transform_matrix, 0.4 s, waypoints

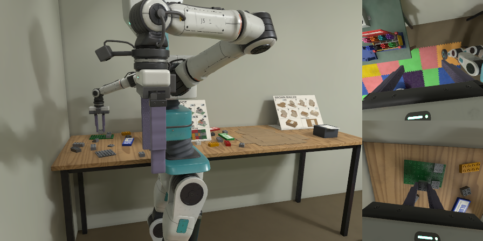R 363 -701 842, -1 1 -100, -100 10 1, 31. L 186 597 1091, 0 0 -100, 0 -100 0, 128. Base. Camera 253 1076 1257, -25 -95 -20, -97 25 1
right matrix: -0.098 -0.995 -0.008 0.363 -0.995 0.098 0.008 -0.701 -0.007 0.008 -1.000 0.842; gripper: 0.031
left matrix: 1.000 0.000 -0.001 0.186 0.000 -1.000 0.000 0.597 -0.001 0.000 -1.000 1.091; gripper: 0.128
base: 0.000 0.000 0.000

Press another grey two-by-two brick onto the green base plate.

right matrix: -0.070 -0.998 0.003 0.377 -0.998 0.070 -0.001 -0.702 0.001 -0.003 -1.000 0.820; gripper: 0.021
left matrix: 1.000 0.000 0.000 0.186 0.000 -1.000 0.000 0.597 0.000 0.000 -1.000 1.091
